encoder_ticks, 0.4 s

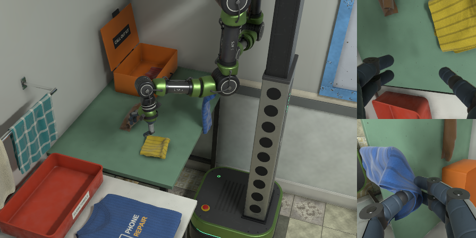R joints -85 -15 118 0 -103 85, 192 59 192, 64 0 -77, 77 0 64, 0, tips 0 -7 146, 12 5 147, -12 5 147. L joints 35 -6 106 -10 -107 -57, 403 401 157, 44 -16 -88, -83 30 -47, 62, tips 0 40 146, 12 -39 147, -12 -39 147. Torso joints 799. Base. Camera -290 1824 1401, 27 -75 -60, -94 -34 1
1077,1873,3393,2052,879,3018,0,0,-7,146,12,5,147,-12,5,147,2441,1979,3257,1933,831,1405,62,0,40,146,12,-39,147,-12,-39,147,799,0,0,2048

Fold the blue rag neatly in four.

1143,1882,3383,2070,875,2957,0,0,16,133,12,-13,138,-12,-14,138,2441,1979,3257,1933,831,1405,62,0,40,146,12,-39,147,-12,-39,147,799,0,0,2048
